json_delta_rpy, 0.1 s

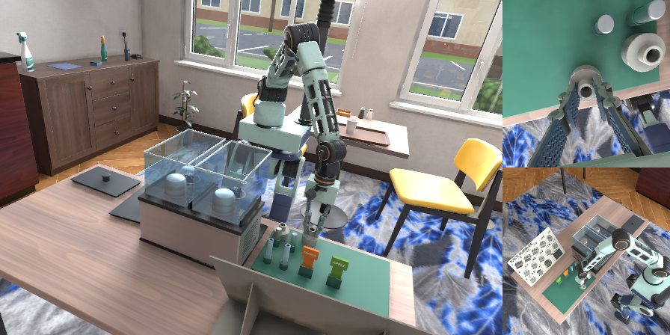R 408 316 62, 0 0 -100, 0 -100 0, 24. Base. Camera 1327 389 691, -85 -29 -44, -37 92 11

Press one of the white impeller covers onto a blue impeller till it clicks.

{"arm": {"position": {"x": 0.3, "y": 0.1, "z": 5.7}, "grip": 0.00}}
